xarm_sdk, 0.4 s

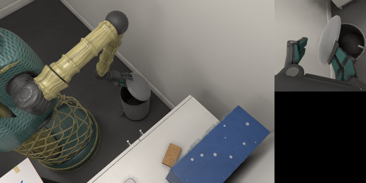R 605 -150 564, 64 -35 -68, -60 33 -73, 80. Camera 163 -873 2006, 27 37 -89, 76 -65 -4
arm.set_servo_cartesian([605.3, -149.7, 563.6, -133.1, 0.2, -118.9])
arm.set_gripper_position(611)

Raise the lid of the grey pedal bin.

arm.set_servo_cartesian([677.4, -189.3, 622.8, -135.4, 0.3, -118.8])
arm.set_gripper_position(609)
